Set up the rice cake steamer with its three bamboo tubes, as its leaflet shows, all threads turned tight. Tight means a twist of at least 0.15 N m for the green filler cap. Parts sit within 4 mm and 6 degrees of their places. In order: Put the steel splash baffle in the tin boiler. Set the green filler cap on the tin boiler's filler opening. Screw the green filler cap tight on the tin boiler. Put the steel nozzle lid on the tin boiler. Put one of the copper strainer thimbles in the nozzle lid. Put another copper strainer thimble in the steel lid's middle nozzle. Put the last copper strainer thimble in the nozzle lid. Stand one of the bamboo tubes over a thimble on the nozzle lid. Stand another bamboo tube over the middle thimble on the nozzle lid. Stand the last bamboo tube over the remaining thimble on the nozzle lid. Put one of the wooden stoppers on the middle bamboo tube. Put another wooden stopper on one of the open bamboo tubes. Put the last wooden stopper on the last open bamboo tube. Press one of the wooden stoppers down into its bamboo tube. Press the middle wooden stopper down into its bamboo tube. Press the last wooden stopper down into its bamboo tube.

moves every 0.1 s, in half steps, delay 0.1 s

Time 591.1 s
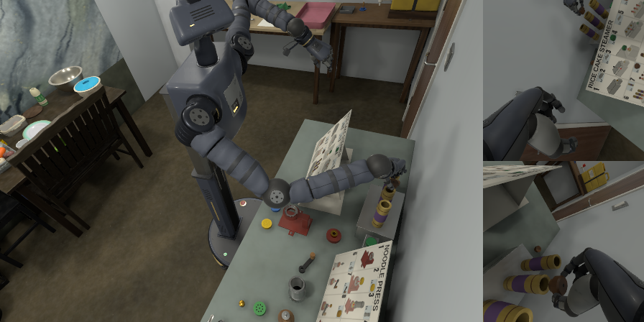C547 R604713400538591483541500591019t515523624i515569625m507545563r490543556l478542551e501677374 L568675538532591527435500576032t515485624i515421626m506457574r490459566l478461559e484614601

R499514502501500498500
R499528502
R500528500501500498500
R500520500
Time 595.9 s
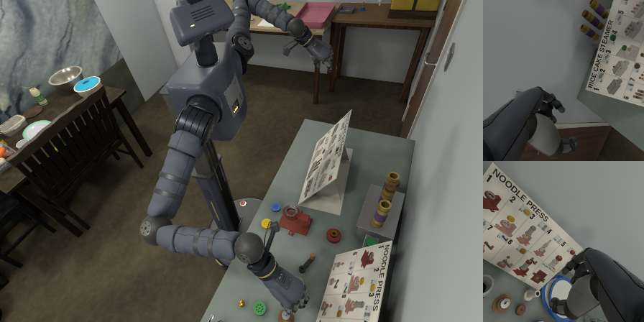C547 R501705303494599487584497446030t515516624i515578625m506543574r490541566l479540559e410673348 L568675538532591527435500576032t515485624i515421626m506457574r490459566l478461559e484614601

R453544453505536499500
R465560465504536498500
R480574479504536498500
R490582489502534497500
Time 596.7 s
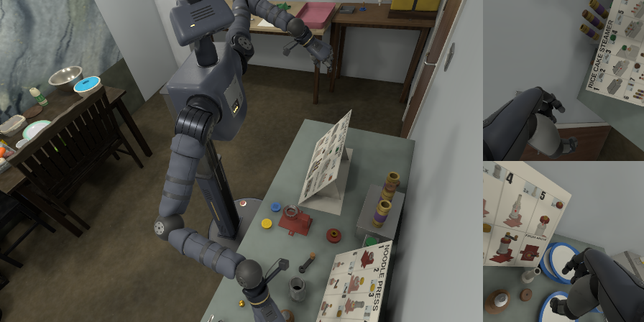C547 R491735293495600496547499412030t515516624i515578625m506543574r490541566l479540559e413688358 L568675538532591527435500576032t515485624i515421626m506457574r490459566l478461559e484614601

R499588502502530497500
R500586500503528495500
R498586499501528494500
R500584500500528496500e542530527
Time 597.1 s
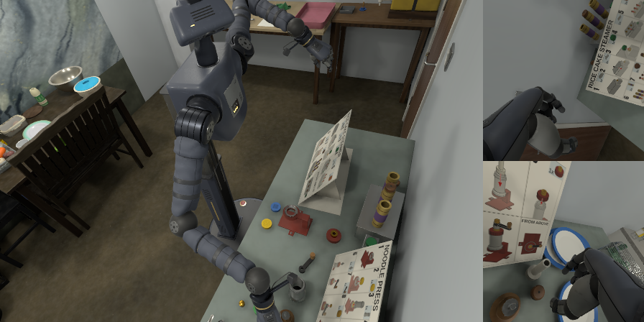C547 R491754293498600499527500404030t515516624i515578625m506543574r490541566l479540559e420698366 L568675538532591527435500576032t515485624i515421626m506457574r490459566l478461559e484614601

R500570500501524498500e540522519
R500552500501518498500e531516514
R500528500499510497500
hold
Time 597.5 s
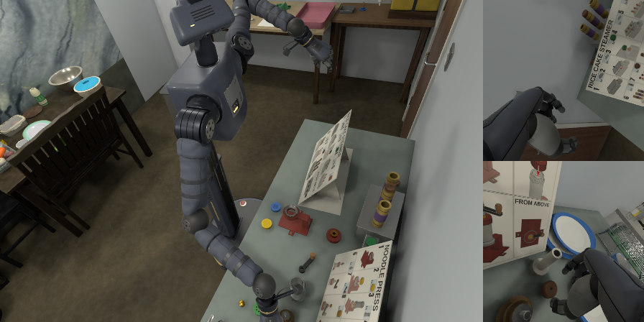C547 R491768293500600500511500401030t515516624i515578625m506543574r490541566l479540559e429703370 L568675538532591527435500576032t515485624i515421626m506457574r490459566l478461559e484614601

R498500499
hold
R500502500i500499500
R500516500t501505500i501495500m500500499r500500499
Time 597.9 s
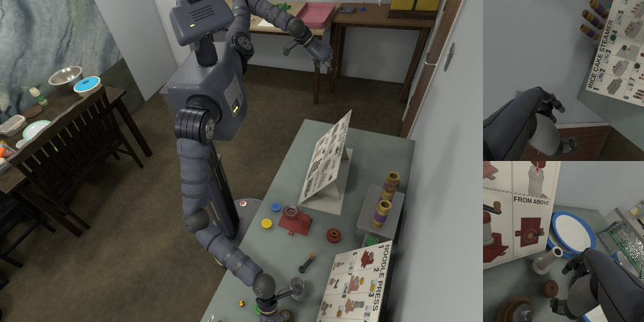C547 R491769293500600500510500401030t515516624i515578625m506543574r490541566l479540559e429703371 L568675538532591527435500576032t515485624i515421626m506457574r490459566l478461559e484614601

R501534503t500502500i500498500m500501500
R501538503t500504500i500496500m500500499
R500534500i500497500m500500501
R500526500t500504500i500495500
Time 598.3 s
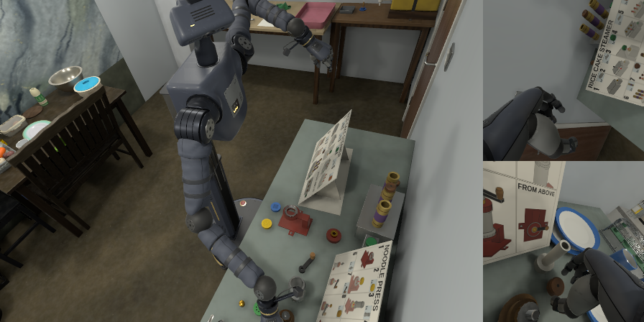C547 R491775293500600500510500401025t515519624i515574625m506544573r490540566l479540559e432704372 L568675538532591527435500576032t515485624i515421626m506457574r490459566l478461559e484614601

R500518500t500504500i500495500
Rt500504500i500495500
Rt500501500i500495500
Rt500502499i500496499
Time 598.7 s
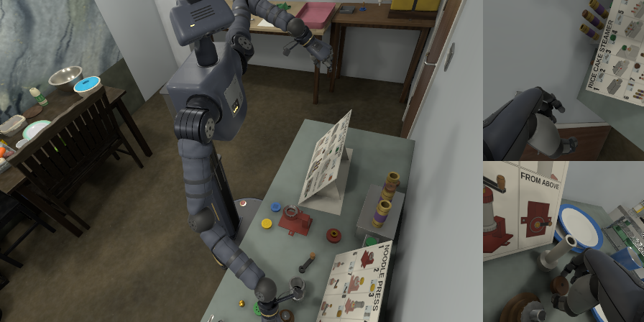C547 R491778293500600500510500401020t515522624i515570626m506543574r490540566l479540559e434705372 L568675538532591527435500576032t515485624i515421626m506457574r490459566l478461559e484614601

Rt501507499i501493498m500500498r500500498l500500498
Rt501511498i501491498m500500497r500500497
Rm500500497r500500497l501500497
R500496500i501491498m500500497r500500497
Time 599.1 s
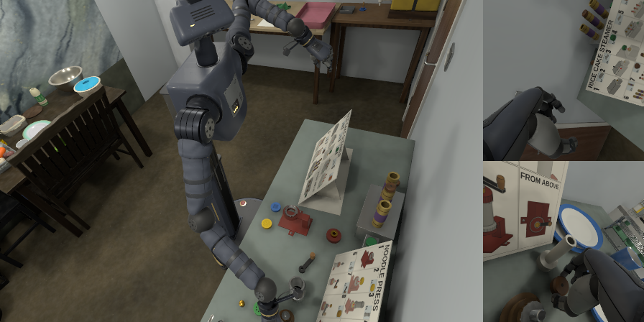C547 R491778293500600500510500401019t515523624i515569625m506543572r490540564l479540557e434705372 L568675538532591527435500576032t515485624i515421626m506457574r490459566l478461559e484614601

R500472500i501490498m500500497r500500497l501501498
R500444500500498500500m500500497r500500497l500500498
R500418500500496500500m500500497r500500497l500500498
R500402500502496501500
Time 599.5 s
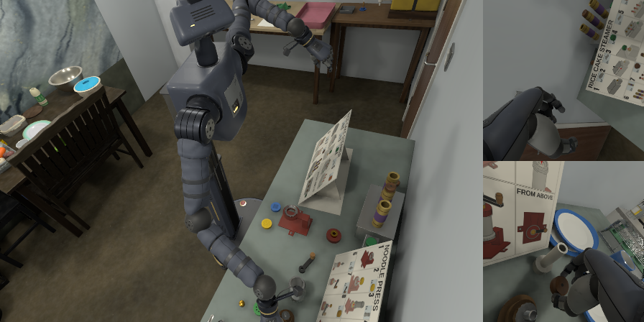C547 R491770293500600500511500401019t515523624i515569625m506544568r490540560l479540555e431704372 L568675538532591527435500576032t515485624i515421626m506457574r490459566l478461559e484614601

R500394500502496501500m500500497r500501497l500501498e465476477
R500394500500494500500
R500394500m500500497l500501498
R500394500502496501500
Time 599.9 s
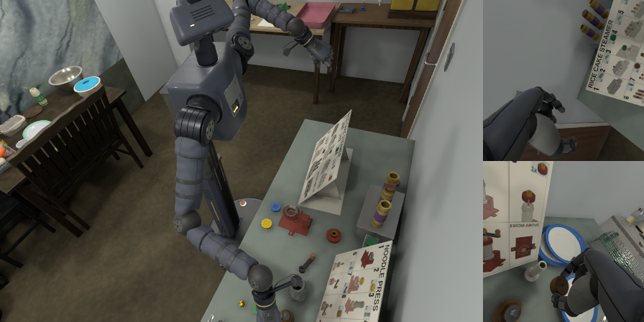C547 R491747293500600499515499401019t515523624i515569625m506544565r490541557l479541552e423700368 L568675538532591527435500576032t515485624i515421626m506457574r490459566l478461559e484614601

R500394500502496501500m500501498r499501499l500501499
R500394500500494500500
R500394500e494466464
R501394498502496501500
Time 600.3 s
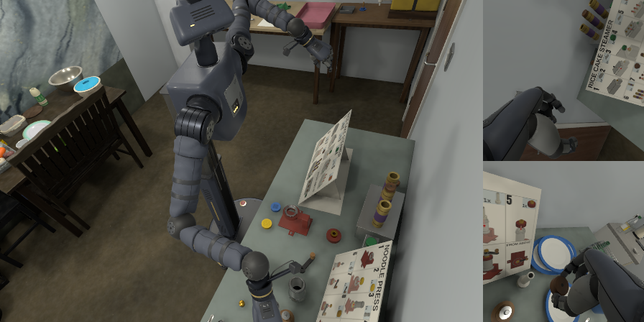C547 R491723293500600499518499402019t515523624i515569625m506544563r490542556l478542551e420695362 L568675538532591527435500576032t515485624i515421626m506457574r490459566l478461559e484614601

R508396502502494501500
R518400509500494500500
R540414519500496500500
R566434530502494501500
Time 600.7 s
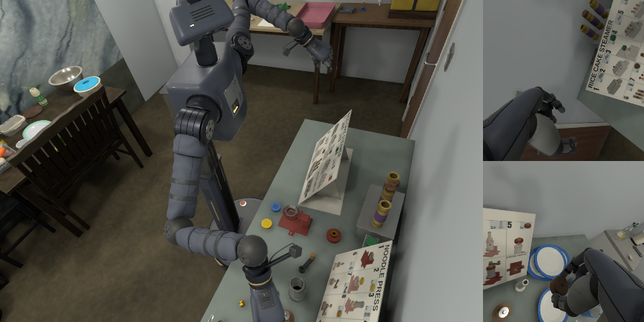C547 R494701295500600499521499402019t515523624i515569625m506545563r490542556l478542551e422687354 L568675538532591527435500576032t515485624i515421626m506457574r490459566l478461559e484614601

R584462539500494500500
R593484544500496500500
R596496546500496500500
R596498546501494498500
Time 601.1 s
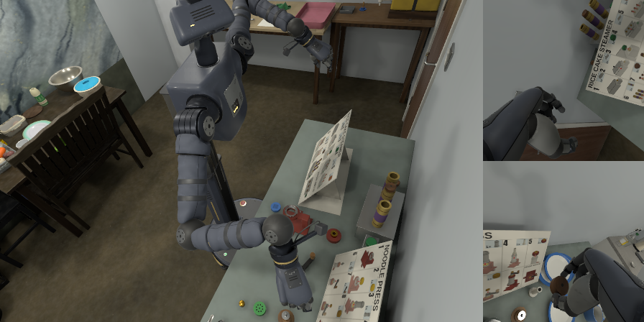C547 R512694303499600500525500403019t515523624i515569625m506545563r490542556l478542551e435683347 L568675538532591527435500576032t515485624i515421626m506457574r490459566l478461559e484614601

R595500548501494498500
R594502549501494498500
R591504554500494500500
R588506560
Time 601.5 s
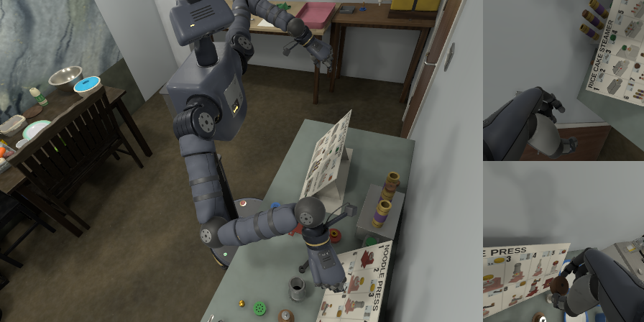C547 R533694314500600500529500404019t515523624i515569625m506545563r490542556l478542551e453683348 L568675538532591527435500576032t515485624i515421626m506457574r490459566l478461559e484614601

R582510565501496498500
R577512570501494498500
R571514575498494499500
R567516579498494499500e556506536
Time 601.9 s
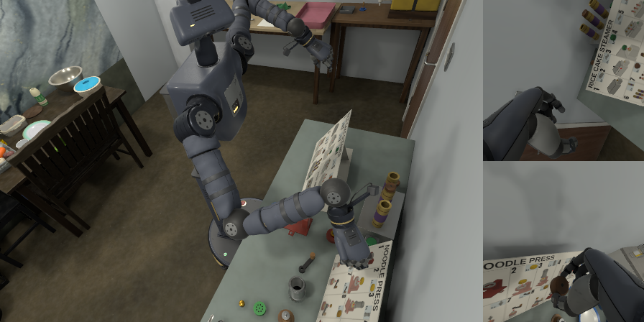C547 R551696329500600500533500406019t515523624i515569625m506545563r490542556l478542551e469685354 L568675538532591527435500576032t515485624i515421626m506457574r490459566l478461559e484614601

R566518581501496498500e555504537
R564520580501496498500
R564520580500494500500
R566518581500494500500
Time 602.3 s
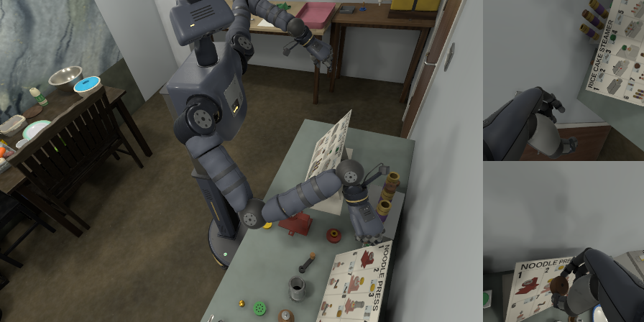C547 R566700347500600500536500407019t515523624i515569625m506545563r490542556l478542551e482686363 L568675538532591527435500576032t515485624i515421626m506457574r490459566l478461559e484614601

R565518583
R565518583501496498500
R566518581501494498500
R564518580500494500500
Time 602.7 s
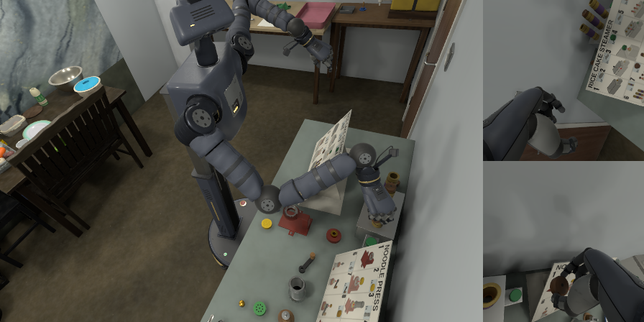C547 R580704365500600500539500408019t515523624i515569625m506545563r490542556l478542551e494686375 L568675538532591527435500576032t515485624i515421626m506457574r490459566l478461559e484614601

R563520577500496500500e549478555
R559522573500496500500e544476552
R543526553501496498500
R524528530
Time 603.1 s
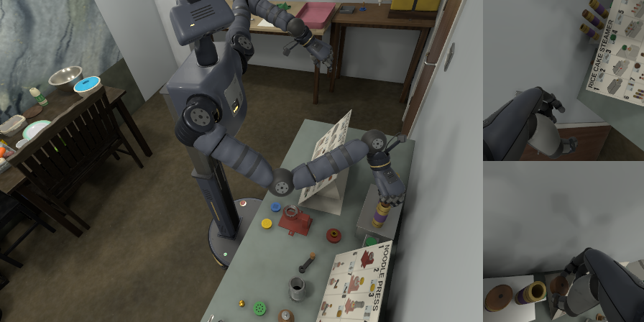C547 R594709381499600500543500410019t515523624i515569625m506545563r490542556l478542551e505681387 L568675538532591527435500576032t515485624i515421626m506457574r490459566l478461559e484614601

R507518511
R500506500
hold
hold
